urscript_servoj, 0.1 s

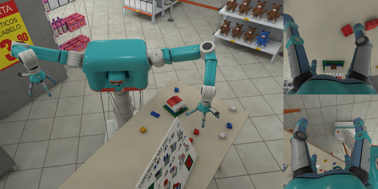R joints 127 102 -92 117 122 -105 -93, 327 -393 326, 0 0 -100, -70 71 0, 126, tips 0 -73 123, 72 0 123, 0 72 123, -72 0 123. L joints 69 104 -79 105 -79 71 7, 382 533 93, 1 1 -100, 99 -16 1, 126, tips 0 73 123, 94 0 111, 0 -72 123, -94 0 110. Torso joints 344. Base. Camera 1232 171 1137, -71 -1 -70, 2 100 -3
servoj([2.2134, 1.7871, -1.6040, 2.0361, 2.1306, -1.8344, -1.6212]) # right
rq_move(0) # right
set_thumb([0.000, -0.073, 0.123]) # right
set_index([0.072, 0.000, 0.123]) # right
set_middle([0.000, 0.072, 0.123]) # right
set_ring([-0.072, 0.000, 0.123]) # right
servoj([1.2073, 1.8122, -1.3772, 1.8369, -1.3740, 1.2466, 0.1171]) # left
rq_move(0) # left
set_thumb([0.000, 0.073, 0.123]) # left
set_index([0.094, 0.000, 0.111]) # left
set_middle([0.000, -0.072, 0.123]) # left
set_ring([-0.094, 0.000, 0.110]) # left
set_torso([0.344])
set_base([0.000, 0.000, 0.0000])

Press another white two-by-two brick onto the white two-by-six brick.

servoj([1.2043, 1.8031, -1.3773, 1.8144, -1.3715, 1.2472, 0.0763]) # left
rq_move(35) # left
set_thumb([0.000, 0.058, 0.123]) # left
set_index([0.096, 0.000, 0.109]) # left
set_middle([0.000, -0.061, 0.123]) # left
set_ring([-0.097, 0.000, 0.107]) # left
set_base([0.000, 0.000, 0.0001])
